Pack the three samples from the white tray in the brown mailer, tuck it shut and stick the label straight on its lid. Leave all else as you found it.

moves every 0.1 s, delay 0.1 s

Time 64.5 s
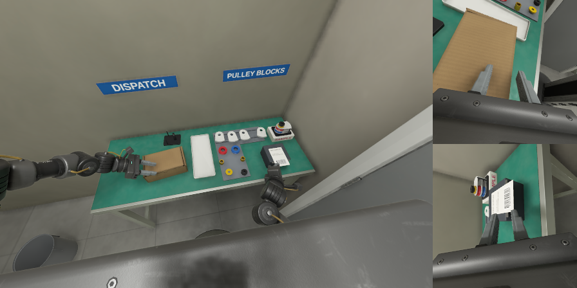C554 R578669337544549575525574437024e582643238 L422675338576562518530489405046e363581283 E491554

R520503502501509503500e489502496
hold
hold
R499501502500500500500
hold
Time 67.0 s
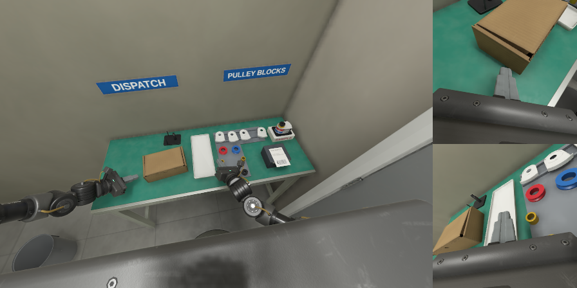C554 R502675350458533585587542526000e583643259 L398683331551562559570510429000e352586259 E491554

R448511509508474490500 L506509502
R448512506508474491500 L503504501501499500500
R450513504507475491500 L501501500
R460514502506480493500
R471512500504487495500
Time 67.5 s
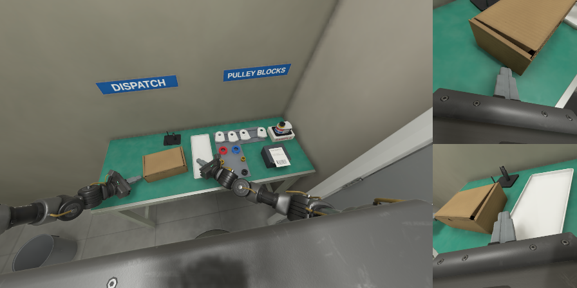C554 R472681354428533561568519570000e574639281 L400688332547561564574513434000e354590259 E491554

R485508499502493497500
hold
hold
hold
hold
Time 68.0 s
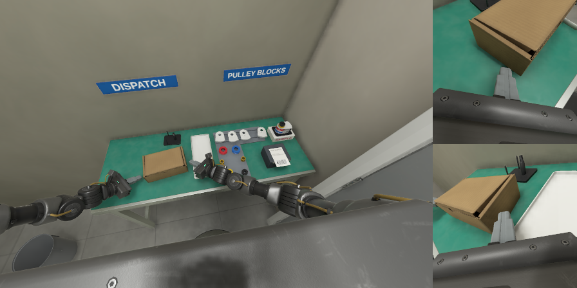C554 R464685353422534553560513579000e569637287 L400688332547561564574513434000e354590259 E491554

R495500499 L505495504502501499500
R490500498 L510491508504501498500
R490499498 L511493508
R494499499 L507497504
R496500499 L504499502501500500500
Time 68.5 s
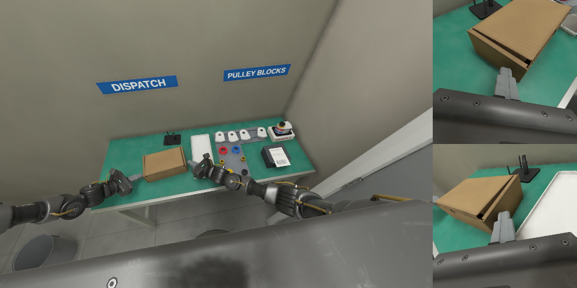C554 R461684353422534553559513579000e566637287 L403685334549558565573513433000e355591260 E491554

R497500499 L503500501
R498500499
L502500500
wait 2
R498500499 L503500501
R496500498 L504499501499500500500
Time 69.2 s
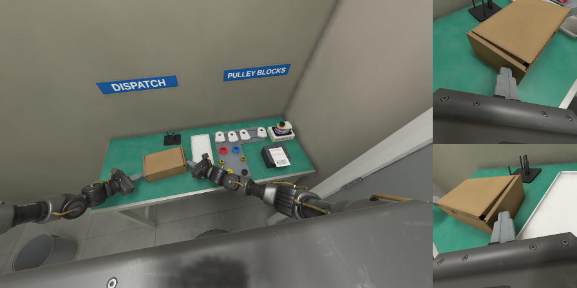C554 R460684353422534553560513579000e565637287 L404685335549557566573514434000e355591260 E491554

R496497500497499499500 L504497503496500499500
R496494502493499498500 L503494504493500497500
R495490504489499497500 L502490506490501496500
R494488504487499497500 L501488508488501495500
R494487506486499496500 L501487509487500495500
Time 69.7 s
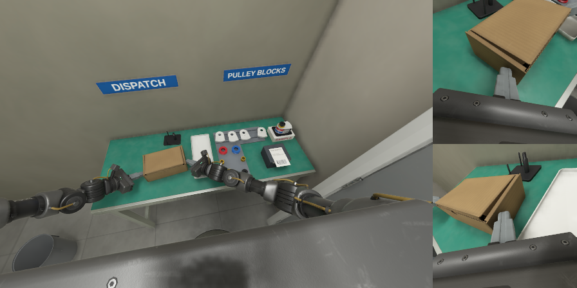C554 R460683354424541550560518578000e566635290 L404683336550562560574506433000e354587262 E491554

R494487507486499496500 L501487510486500495500
R494487508486499496500 L501487510486501495500
R494488507485499496500 L501488511486501495500
R494489508485499495500e484485521 L501489511486500495500
R494490509486499495500 L501489511486500494500
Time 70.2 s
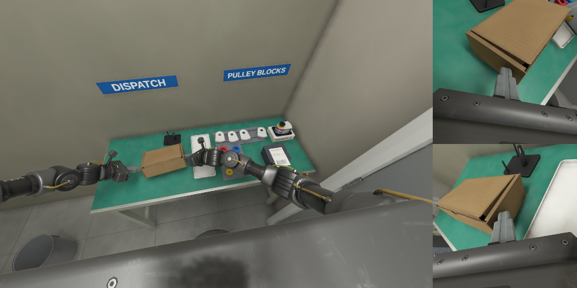C554 R458677358428558537562532571000e563629301 L403677340555571544573484434000e354579269 E491554

R493490509486499496500 L500490512486500494500
R493490510486499496500 L500490513486501495500
R493491510485499496500 L500492513486501495500
R493492511485499496500 L500492514486500495500
R493493511485499496500 L500493514486500495500
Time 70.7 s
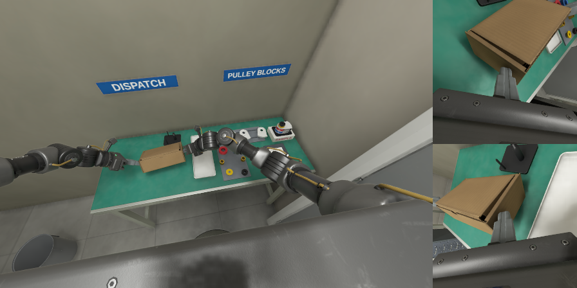C554 R456672364433571521566543562000e553619312 L401673346561575525571462441000e359575279 E491554

R493494511486499496500 L500494514486500495500
R494495509488499497500 L500496513488500496500
R495496506490500497500 L501497511491500497500
R496498502 L502498506495500498500
hold
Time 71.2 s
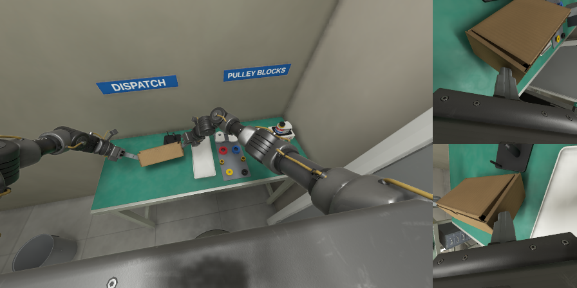C554 R454670370438579504569551551000e538603322 L399670351566574509568445451000e370576292 E491554

hold
hold
L504500501
R498500496503499502500 L505501498503500500500
R499502492506499503500 L506502495507500502500
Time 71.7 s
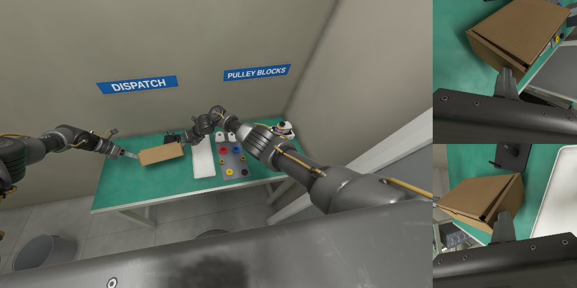C554 R454669370439579504570551550000e537601323 L399670352567574508568444452000e371576293 E491554

R500503487510499505500 L507504491511500503500
R501504485513499505500 L507505488513501504500
R501505485514499505500 L507506488514501504500
R501506486514500506500 L507506489514500503500
R500507485514499506500 L507507489515500503500
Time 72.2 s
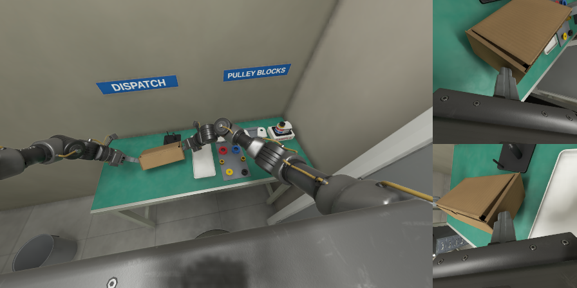C554 R456671366435574517567545559000e550616315 L400672347562576521571458443000e361575283 E491554

R500507485514499506500 L507507489515500504500
R500507486514499506500 L507507490514500504500
R501509486514499506500e515521474 L507508490514500503500e493507483
R500509487514499506500 L507509490515501503500
R500510488514500505500 L507510491515501504500
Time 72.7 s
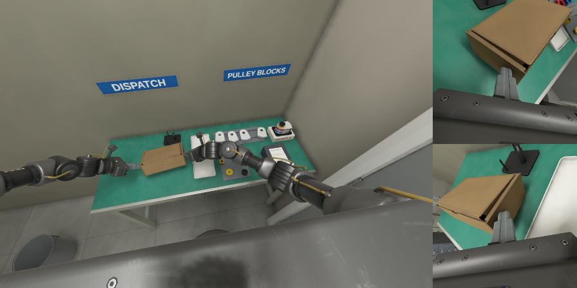C554 R458676360429561534563535570000e562628303 L402676341556573540573479435000e355578271 E491554

R499510489514500505500 L507510492515500504500
R499510489514499505500 L506510492514500503500
R499511489515499506500 L506511493514501503500
R500511490514499506500 L506511494514501504500
R499510491512499505500 L506510495513500503500
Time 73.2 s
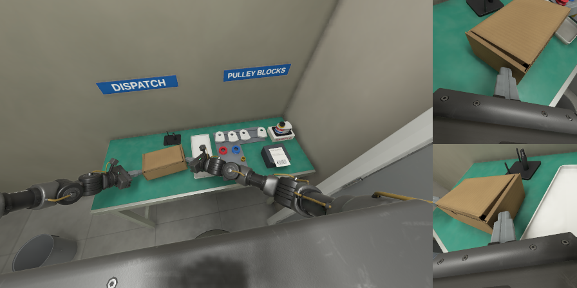C554 R459680355425547546561522576000e566634292 L404681337551565556574499433000e354585263 E491554

R499508494509499503500 L506508496510500502500
R498504496506499502500
R498501497 L502501500
R504500499 L496498498
R511498502 L489492496
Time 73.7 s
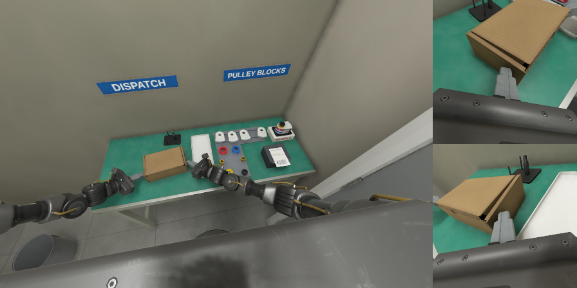C554 R460685353422534553560513579000e565637287 L404685335548558566574514434000e355591260 E491554

R517495505 L488478496
R517492506500500500500 L494468498
R511494503 L511465506497498499500
L529470514493496498500
R501500501 L542478521491495497500e506490525
